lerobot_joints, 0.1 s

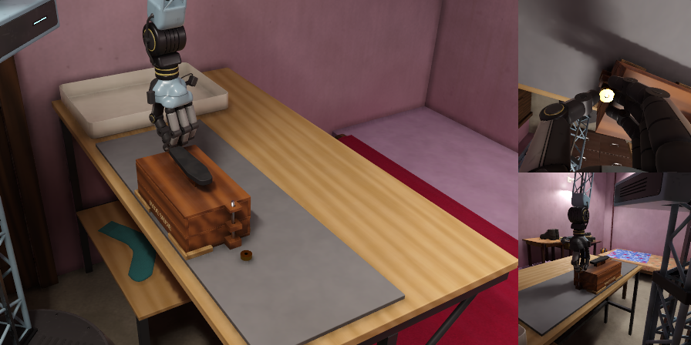R joints -31 59 16 125 80 -15 -11, 388 337 148, 1 -2 -100, 87 -50 2, 22, tips 0 -21 175, 30 14 176, 0 25 179, -30 14 176. Torso joints 790. Camera 889 -1025 891, -16 85 -51, 98 20 2
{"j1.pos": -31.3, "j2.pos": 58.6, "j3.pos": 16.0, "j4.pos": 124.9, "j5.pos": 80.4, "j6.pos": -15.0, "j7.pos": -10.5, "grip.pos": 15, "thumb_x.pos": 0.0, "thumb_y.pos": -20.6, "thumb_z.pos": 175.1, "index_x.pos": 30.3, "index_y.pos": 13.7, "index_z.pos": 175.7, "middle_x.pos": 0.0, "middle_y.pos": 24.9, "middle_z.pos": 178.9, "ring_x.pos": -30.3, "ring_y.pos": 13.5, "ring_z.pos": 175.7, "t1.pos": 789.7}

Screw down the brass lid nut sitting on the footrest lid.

{"j1.pos": -31.3, "j2.pos": 58.6, "j3.pos": 15.9, "j4.pos": 124.8, "j5.pos": 80.4, "j6.pos": -14.8, "j7.pos": -11.0, "grip.pos": 15, "thumb_x.pos": 0.0, "thumb_y.pos": -21.1, "thumb_z.pos": 175.0, "index_x.pos": 30.3, "index_y.pos": 15.4, "index_z.pos": 175.7, "middle_x.pos": 0.0, "middle_y.pos": 25.3, "middle_z.pos": 178.4, "ring_x.pos": -30.3, "ring_y.pos": 15.2, "ring_z.pos": 175.7, "t1.pos": 789.6}
